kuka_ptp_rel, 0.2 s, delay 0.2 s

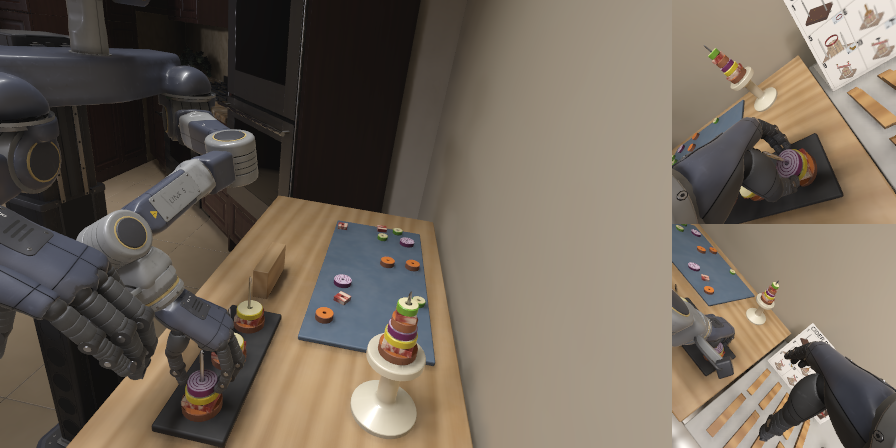R joints 76 82 -42 82 90 -102 -24, 443 -433 273, -1 1 -100, 88 48 0, 96, tips 15 -12 123, 21 106 124, 4 106 125, -13 107 122, -28 104 102. L joints -42 88 -99 42 59 -91 105, 447 -255 68, 0 -1 -100, -95 -32 0, 39, tips 15 -18 124, 24 -72 126, 7 -72 126, -10 -43 56, -22 -42 51. Torso joints 583. Base. Camera 717 -625 542, -24 88 -42, 94 32 12

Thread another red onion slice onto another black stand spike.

L: PTP_REL {A1 0.44, A2 2.57, A3 1.67, A4 0.81, A5 0.36, A6 -2.57, A7 -1.47}
L: GRIP(51.2)
L: SET_index({index_x 0.0, index_y -2.4, index_z 0.0})
L: SET_middle({middle_x 0.0, middle_y -1.9, middle_z 0.0})
L: SET_ring({ring_x 0.1, ring_y 0.9, ring_z 3.9})
L: SET_little({little_x 0.3, little_y 0.8, little_z 2.9})
